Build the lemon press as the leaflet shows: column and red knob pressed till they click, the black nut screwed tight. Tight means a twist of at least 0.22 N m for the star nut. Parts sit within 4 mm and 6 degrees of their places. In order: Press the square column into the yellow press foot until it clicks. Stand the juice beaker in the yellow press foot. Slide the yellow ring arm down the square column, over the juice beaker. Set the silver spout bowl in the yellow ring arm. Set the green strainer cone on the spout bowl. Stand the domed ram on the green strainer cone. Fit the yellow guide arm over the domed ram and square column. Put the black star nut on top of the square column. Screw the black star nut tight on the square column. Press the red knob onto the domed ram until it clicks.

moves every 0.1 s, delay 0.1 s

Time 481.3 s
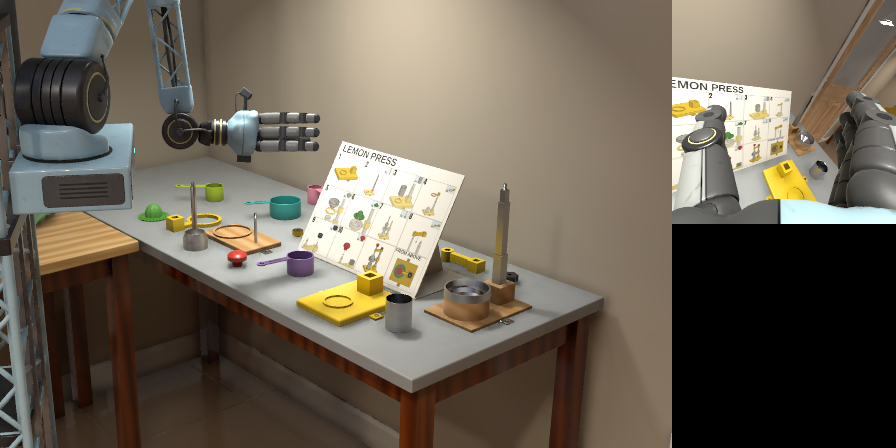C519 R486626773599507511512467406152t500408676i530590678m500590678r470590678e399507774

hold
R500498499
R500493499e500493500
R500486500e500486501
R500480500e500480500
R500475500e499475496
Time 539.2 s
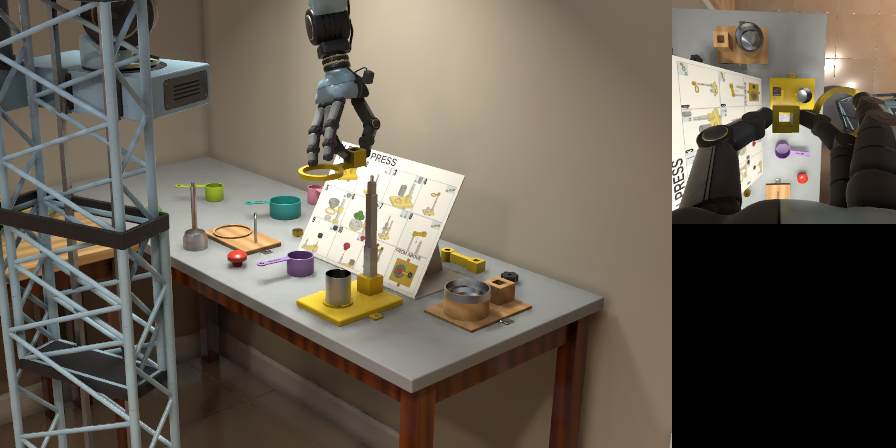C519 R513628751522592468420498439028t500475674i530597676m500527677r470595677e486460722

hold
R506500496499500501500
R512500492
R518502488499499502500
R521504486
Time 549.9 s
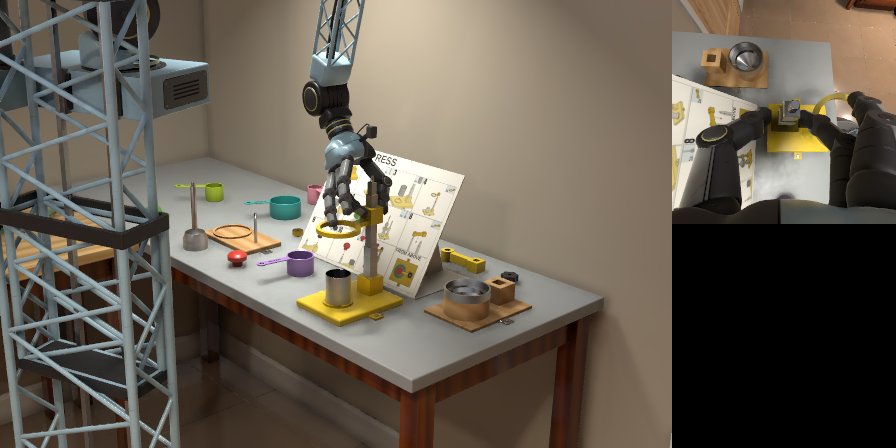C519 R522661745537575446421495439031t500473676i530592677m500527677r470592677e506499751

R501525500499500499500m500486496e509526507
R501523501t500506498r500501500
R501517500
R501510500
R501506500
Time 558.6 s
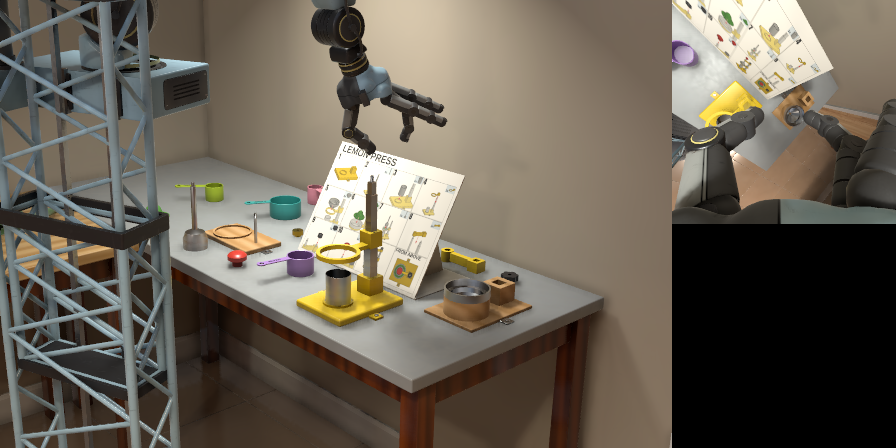C519 R531620746541588525591462484054t500460676i530625657m500538678r470625657e472448717

R519487487513524496500e498499496
R518487486513523496500e498498497
R517487485513522496500e499499498
R516487485513520496500e499499497
R515487485512519496500e499499497
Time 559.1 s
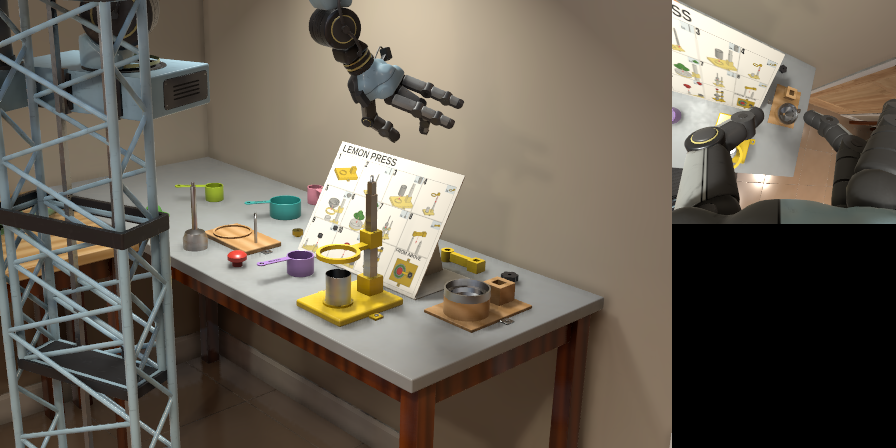C519 R541613738558578524571467438054t500460676i530625657m500538678r470625657e470447714

R513488484512518496500e499499498
R512488484511517496500e499499498
R511488485510515496500e499499498
R510489485510514496500e499500498
R508490486509513496500e499500498
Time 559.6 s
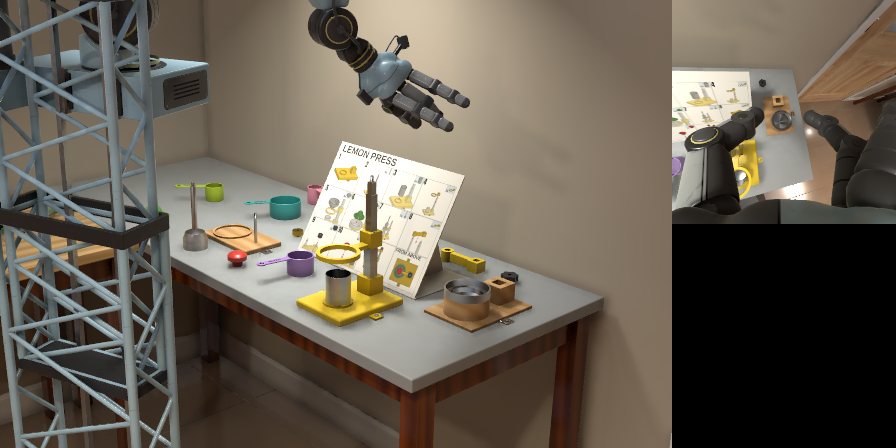C519 R549606729571568519542481411054t500460676i530625657m500538678r470625657e469446712

R507490487508512496500e499500499
R507490488508510496500e500500499
R506492489507509496500
R505493490506508497500
R504494492505506498500
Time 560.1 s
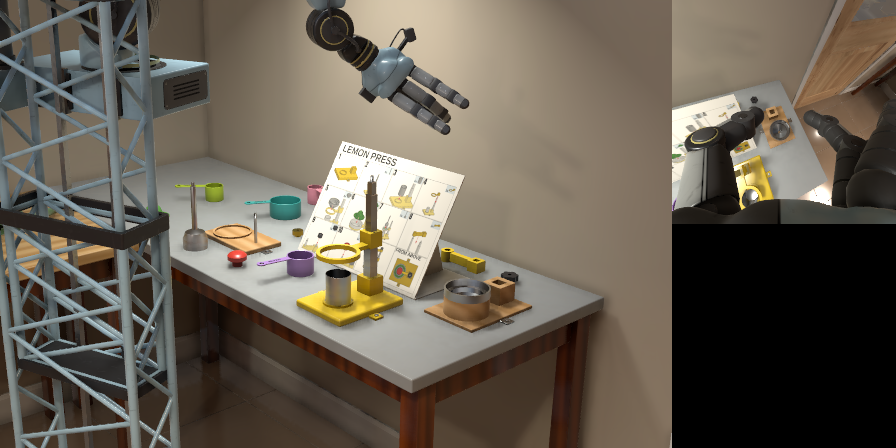C519 R552601722578561514523493403054t500460676i530625657m500538678r470625657e469446711

R503495493504505498500
R502496494503504498500e500500503
R502497496502503499500
R501498499501502499500
R500499499
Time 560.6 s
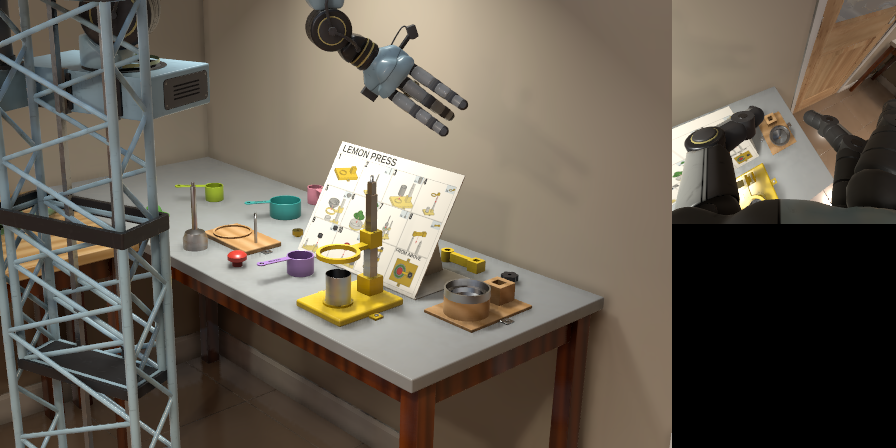C519 R554598719581558511515498401054t500460676i530625657m500538678r470625657e469446711

hold
hold
R501507500t500499500m500501500
R501516500t500495500m500505500
R502526500t500492500m500508500
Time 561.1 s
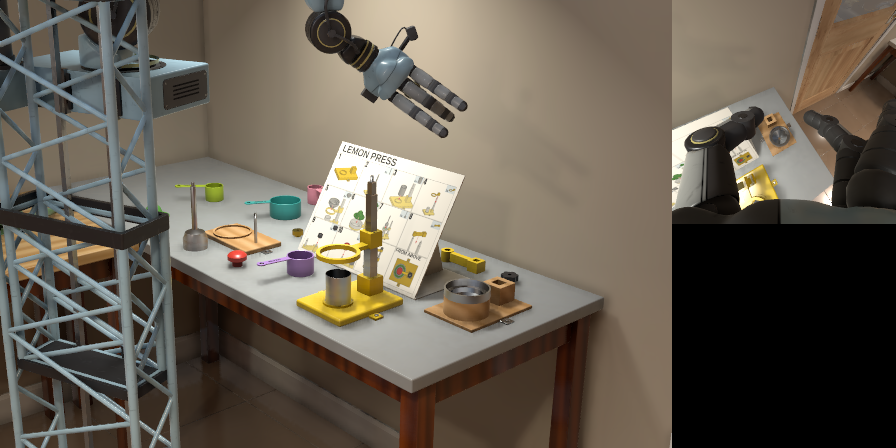C519 R554601719581557511514499401056t500460676i530625657m500539678r470625657e472448711

R503533500t500489500m500511500
R504541500t500488500m500512500
R504547500t500487500m500512500
R504551501t500487500m500512500
R504552501t500487500m500512500
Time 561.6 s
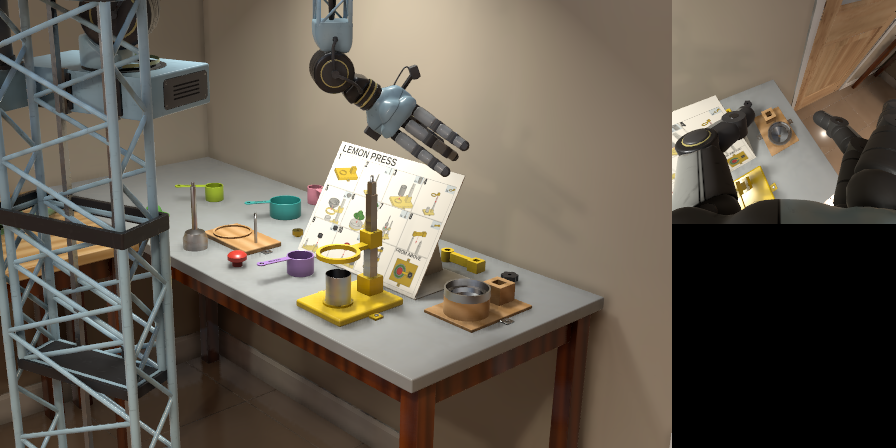C519 R556621719581557511514499401084t500446676i530625657m500553678r470625657e489463711

R503552501t500487500m500512500
R504552500t500487500m500512500
R504552500t500489500m500510500
R504552501t500493500m500506500
R504552501
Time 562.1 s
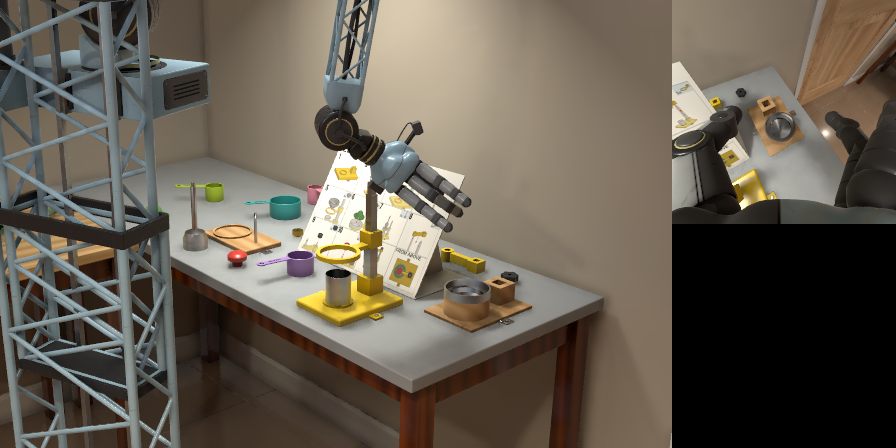C519 R558652719581557511514499401119t500428676i530625657m500571678r470625657e512497711

R505551501e521553505
R506549501
R507547501
R507540501
R507532501
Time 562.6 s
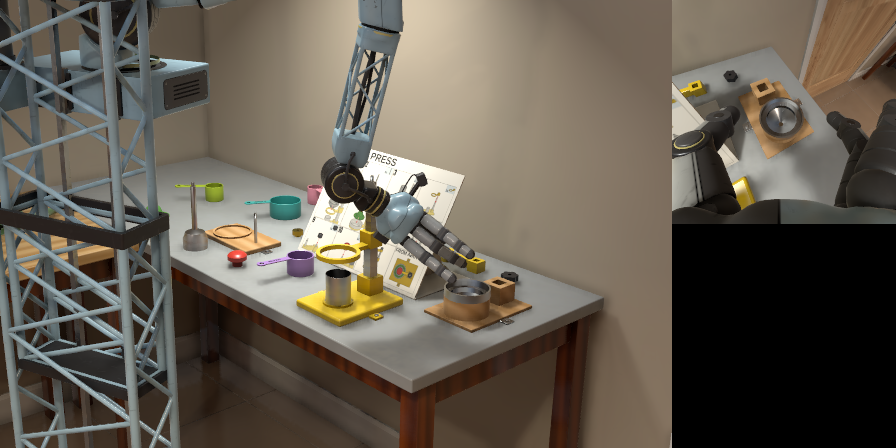C519 R561676719581557511514499401121t500427676i530625657m500571678r470625657e520519712

R506523501
R504516501
R502508500
R501502500
hold
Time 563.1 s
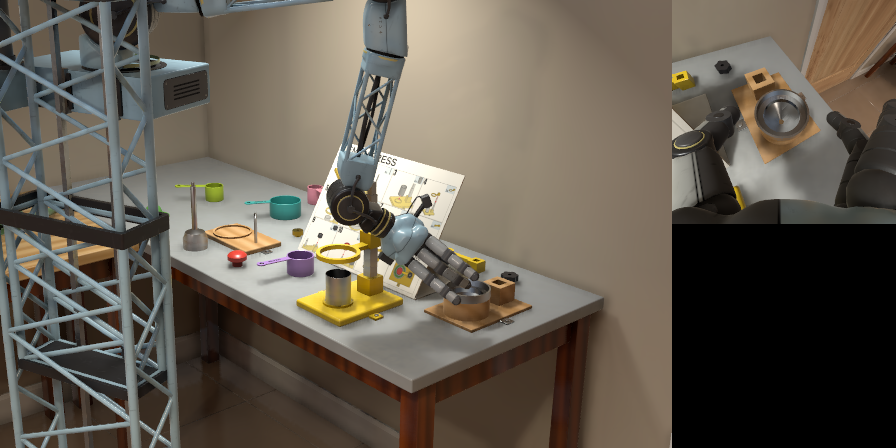C519 R564686720581557511514499401121t500427676i530625657m500571678r470625657e523530712

hold
hold
R504506501
R509513502
R513520503
R514523503t500504500m500498500
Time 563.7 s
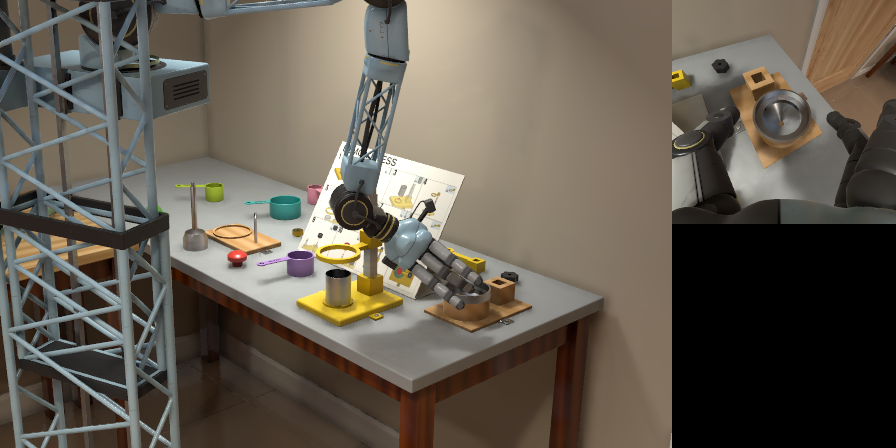C519 R566689720581557511514499401121t500427676i530625657m500571678r470625657e523533712

R512520502t500507500m500495500
R508514501
R504508501t500503500m500495500
Rt500501500m500496500
Rt500501500
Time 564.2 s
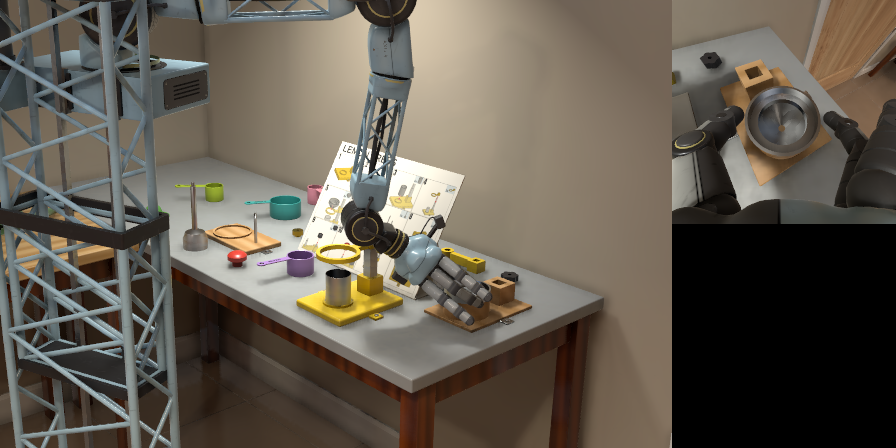C519 R571697721581557511514499401110t500432676i530625657m500565678r470625657e524542713

Rt500503500m500496500
Rt500507500m500494500
Rt500509500m500491500
Rt500510500m500489500
Rt500508500m500494500
Rt500498500
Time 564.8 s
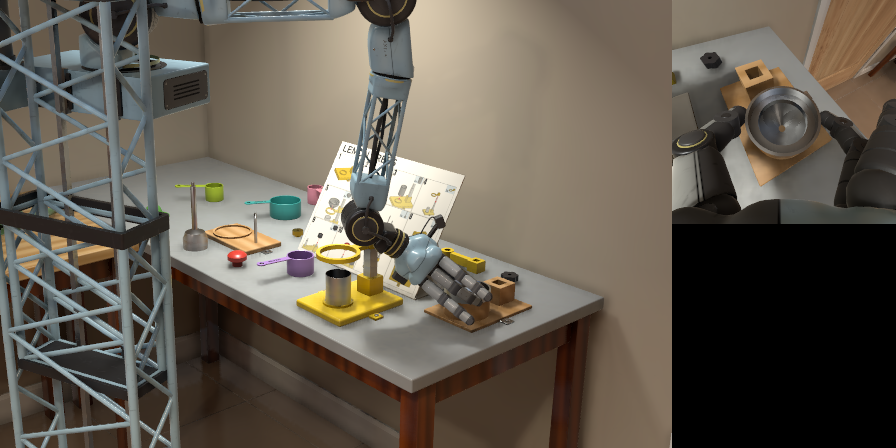C519 R571697721581557511514499401095t500439676i530625657m500558678r470625657e524541713

Rt500503501i500496503m500486500r500496504
Rt500510500i500493506m500477498r500493506
Rt500513500i500493506m500477498r500493506
Rt500519499i500492506m500475497r500492506
Ri500492506r500492506
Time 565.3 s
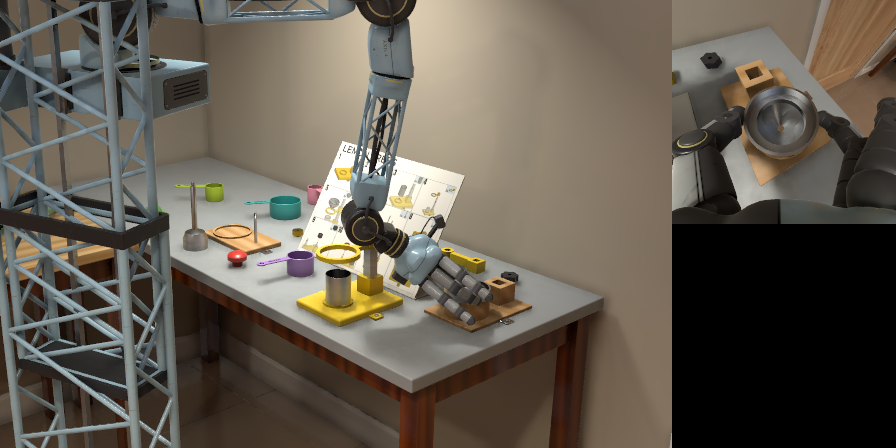C519 R571697721581557511514499401093t500438676i530619662m500554678r470619662e524541713

Ri500492506r500492506
Rt500517499i500492505r500492505
R500499500i500492505r500492505
R499492500i500492505r500493505
R499484500i500492505r500492505
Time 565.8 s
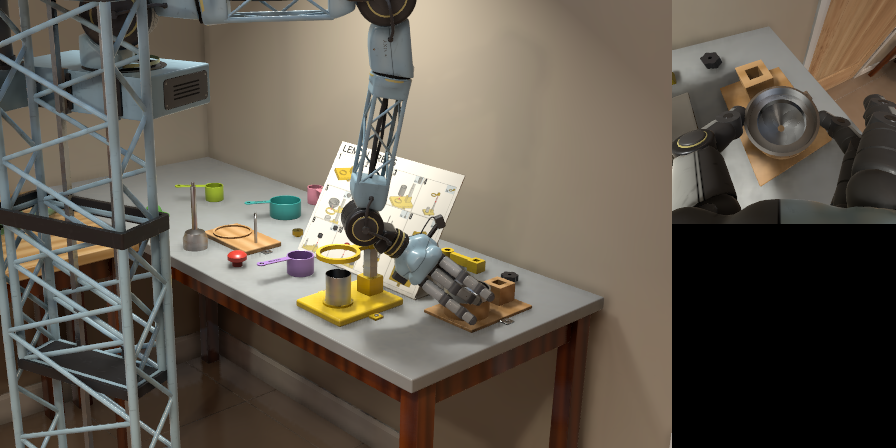C519 R571697721581557511514499401092t500439676i530606671m500554678r470607670e524540713

R500477500r500495503e498476503
R499474500i500496502r500501499e497474503
R497476500500499500500r500501499e497476500
R492480498500497500500r500499500e497480497
R485479496500494500500i500499500
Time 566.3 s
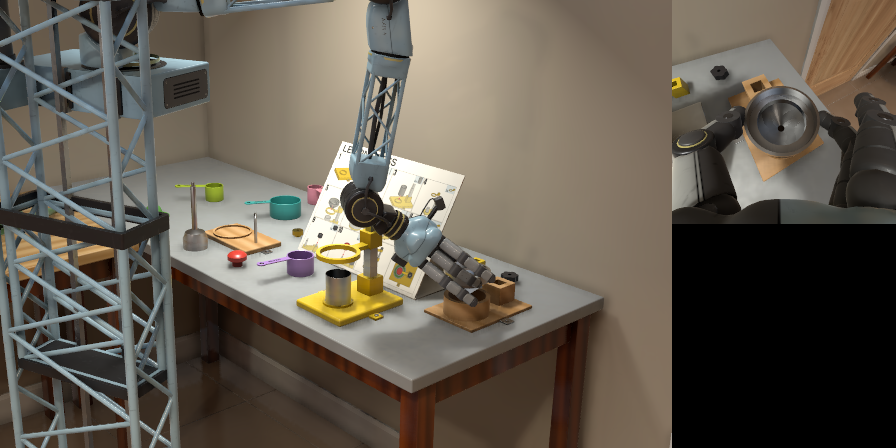C519 R570686721581558511515499401092t500439676i530599675m500554678r470603673e523530713

R476476495500490500500i500498500r500497501
R467473493500486500500i500498501r500496502
R462472492500484499500i500497501
R457473493500483499500r500496502
R454474496500483500500
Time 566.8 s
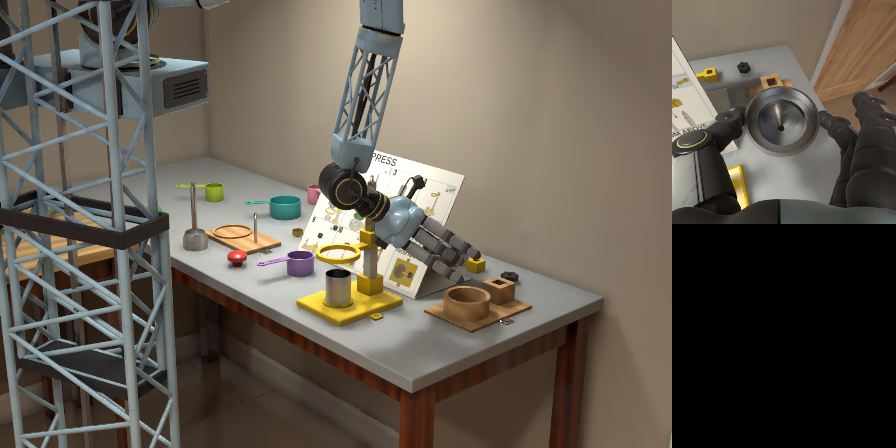C519 R557673719577557527534498406092t500439676i530597675m500555678r470598675e520518707

R453476498501483500500
R452480500501483500500e496491490
R451484500501483500500
R451487502501482500500
R453492505501482499500
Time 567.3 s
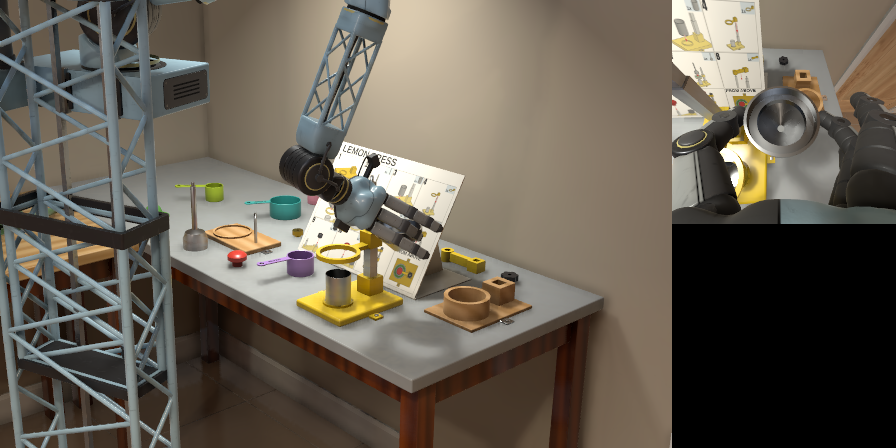C519 R531661719566557549560498420092t500439676i530595676m500554678r470596676e518511701

R456498510500482499500
R462505514500484500500
R468511514501486501500e506521507
R477519510501489500500
R485524507500493500500
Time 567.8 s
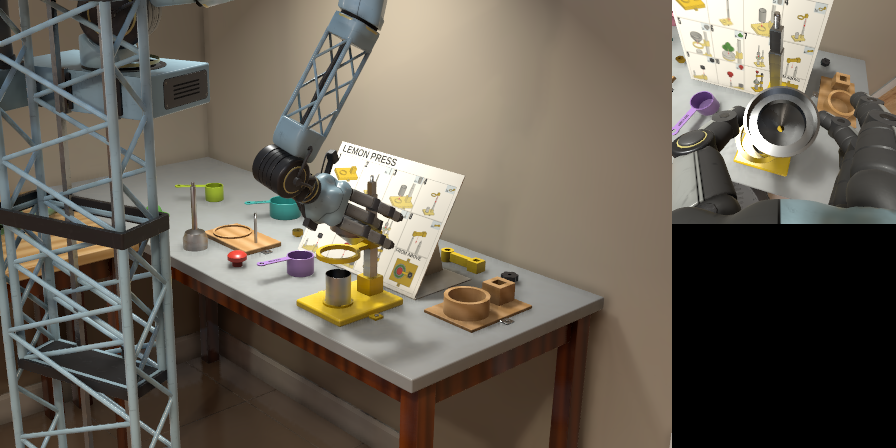C519 R509661725550557566581498441092t500439676i530595676m500554678r470595676e519516701

R492522504500496500500
R496516502
R499508500
R500503500
hold
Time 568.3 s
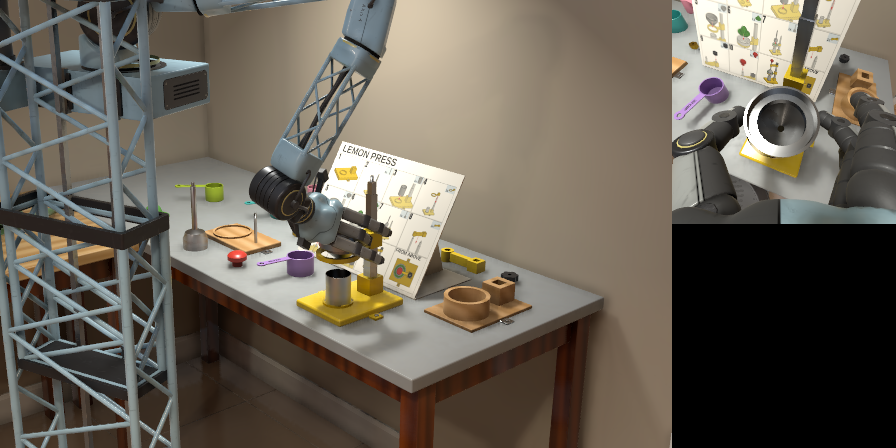C519 R504670727545556569585498447092t500439676i530595676m500554678r470595676e522528701

hold
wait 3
R499500501500500501500
R497501502
R496502503499500501500
R496502503
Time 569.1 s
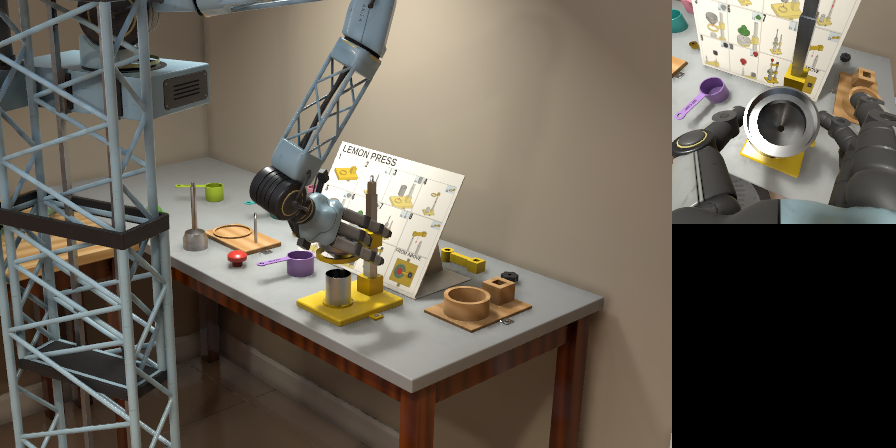C519 R504671727545557569585499447092t500439676i530595676m500554678r470595676e522528701

R498503502
R500505501
R501506500
R500506500
R500498500
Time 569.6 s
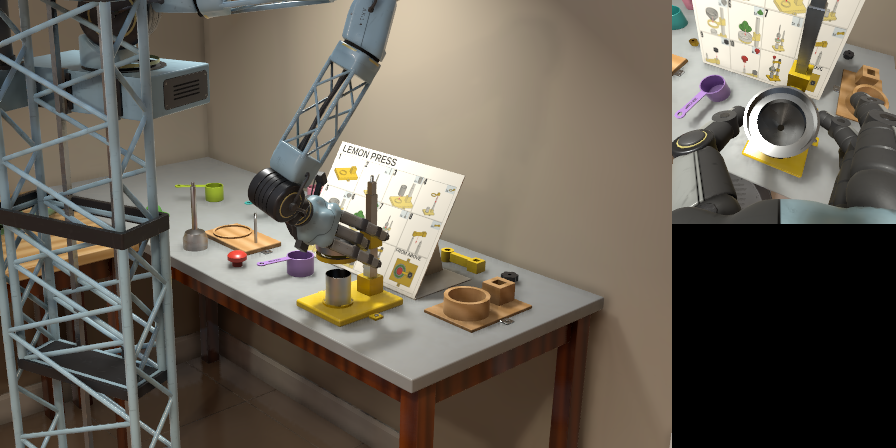C519 R503673728544557569585499447092t500439676i530595676m500554678r470595676e522531702

hold
hold
hold
R500500500
hold
R500501500
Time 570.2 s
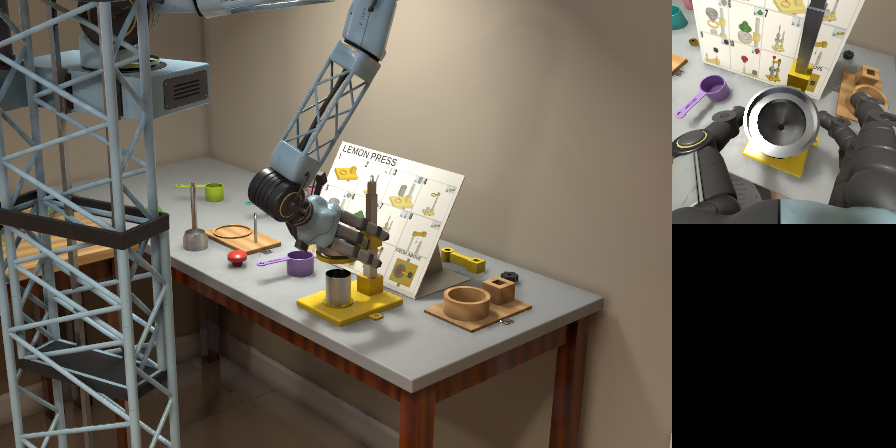C519 R503672728544558569585499447092t500439676i530595676m500554678r470595676e522530702

R500502500
R500503500
R501505500
R501506500
R500498500
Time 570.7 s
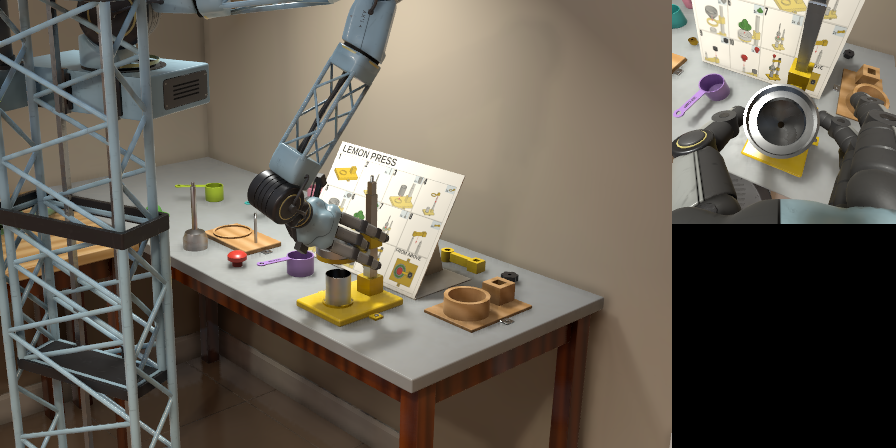C519 R503674728544557569585498447092t500439675i530595676m500554678r470595676e522531702

R501497501
hold
hold
hold
hold
